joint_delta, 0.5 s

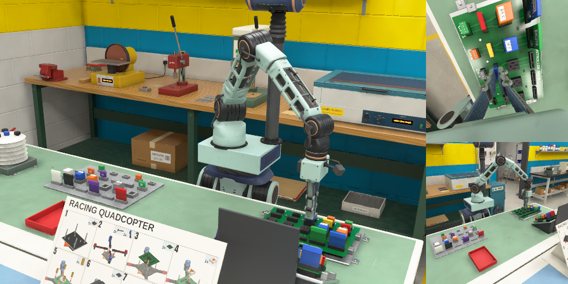R joints -43 37 20 96 -16 50 -21, 311 439 69, 0 0 -100, 100 1 0, 7. Torso joints 372. Base. Camera 1628 828 744, -83 -47 -32, -50 87 2

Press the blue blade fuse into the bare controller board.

R498509497502497491503493 B500500500
